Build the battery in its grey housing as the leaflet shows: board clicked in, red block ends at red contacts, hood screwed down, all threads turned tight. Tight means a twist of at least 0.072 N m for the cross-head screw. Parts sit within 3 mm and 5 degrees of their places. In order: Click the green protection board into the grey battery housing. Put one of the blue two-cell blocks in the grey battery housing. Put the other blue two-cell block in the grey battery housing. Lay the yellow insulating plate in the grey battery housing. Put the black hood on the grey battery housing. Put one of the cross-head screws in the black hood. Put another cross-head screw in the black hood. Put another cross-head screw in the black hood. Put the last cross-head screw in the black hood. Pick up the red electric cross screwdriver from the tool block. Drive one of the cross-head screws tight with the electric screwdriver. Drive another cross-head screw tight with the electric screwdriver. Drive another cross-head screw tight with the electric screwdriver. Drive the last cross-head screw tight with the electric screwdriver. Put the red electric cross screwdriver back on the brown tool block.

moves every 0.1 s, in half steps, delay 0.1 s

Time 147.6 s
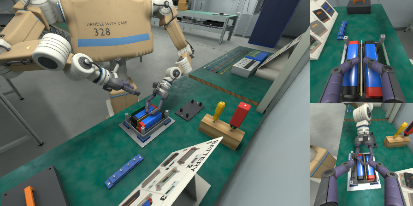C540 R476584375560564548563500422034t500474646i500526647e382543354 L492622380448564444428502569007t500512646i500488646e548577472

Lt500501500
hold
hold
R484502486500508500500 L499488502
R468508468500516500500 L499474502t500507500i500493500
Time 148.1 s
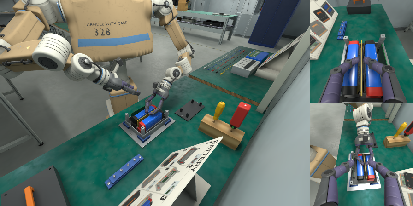C540 R476584375560564548563500422034t500474646i500526647e382543354 L492622380448564444428502569009t500513646i500488646e548577472

R449514447500526500500 L502458501500502500500t500518500i500481500e521482483
R435518430500534500500 L509446500500504500500t500525500i500474500
R428520425500538500500 L529438498500508500500t500519500
R427522422500540500500 L553432495502510501500
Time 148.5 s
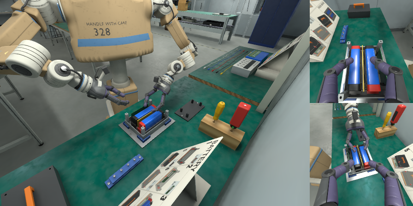C540 R464588361569565534544500410034t500474646i500526647e368545356 L494612380447564445429502571049t500534646i500468647e552574469

R431522424500540500500 L569434491502512501500
R431522424500538500500e430496526 L581436490502512501500
R432520426498538499500 L585440491501512503500
R432520426498538499500 L587442490501512503500e543434477
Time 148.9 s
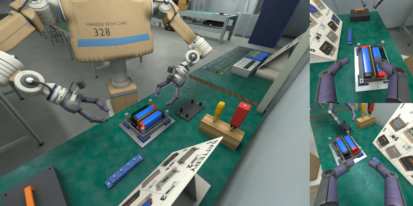C540 R449594343575564512516500401034t500474646i500526647e351546361 L509598378442564450435501576062t500540646i500461646e562563465

R433520424498538499500 L587442490502514501500e542424475
R433522424500538500500 L583446491502512501500e535422474
R433520424500540500500 L562458493500508500500e525436478
R429522423500540500500 L544468495500506500500e516452483
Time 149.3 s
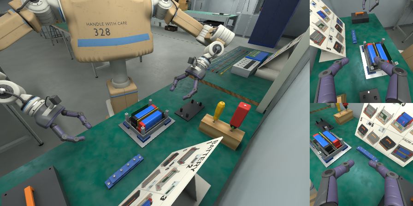C540 R435599326576564491487501401034t500474646i500525647e340545367 L528587376437564456442500582062t500540646i500461646e571548461

R431522424498540499500 L522482501e507474488
R434520427498540499500
R435520425499540502500
R435522423499538502500
